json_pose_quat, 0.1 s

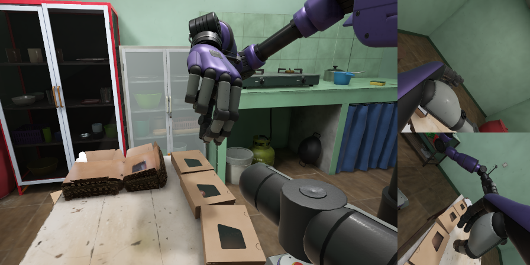R 622 -120 202, 27 18 -95, -13 98 15, 39, tips 27 49 218, 42 114 219, 11 114 219, -17 70 115, -38 68 104. L 789 397 311, 51 -86 -2, -85 -51 13, 168, tips 26 18 216, 37 -182 218, 7 -183 219, -22 -184 213, -49 -181 180. Camera 774 463 405, -20 -93 -32, -98 21 0
{"right": {"position": [0.622, -0.120, 0.202], "rotation": [0.141, -0.055, 0.985, 0.083], "gripper": 0.039, "thumb": [0.027, 0.049, 0.218], "index": [0.042, 0.114, 0.219], "middle": [0.011, 0.114, 0.219], "ring": [-0.017, 0.070, 0.115], "little": [-0.038, 0.068, 0.104]}, "left": {"position": [0.789, 0.397, 0.311], "rotation": [0.385, 0.642, -0.312, 0.585], "gripper": 0.168, "thumb": [0.026, 0.018, 0.216], "index": [0.037, -0.182, 0.218], "middle": [0.007, -0.183, 0.219], "ring": [-0.022, -0.184, 0.213], "little": [-0.049, -0.181, 0.180]}}

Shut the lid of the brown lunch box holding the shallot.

{"done": true}
